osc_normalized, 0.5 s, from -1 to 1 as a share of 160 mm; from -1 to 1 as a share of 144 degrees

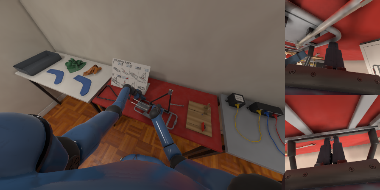R 592 -67 33, 72 -21 -67, 28 96 0, 9. L 669 88 28, 14 -69 -71, 98 18 1, 0. Base. Camera 102 12 805, 61 10 -78, 17 -99 0

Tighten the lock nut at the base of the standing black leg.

[0.002, -0.001, 0.000, -0.001, 0.002, 0.001, 0.49, 0.000, 0.000, 0.000, 0.000, 0.000, 0.000, 1.00, 0.000, 0.000, 0.000]
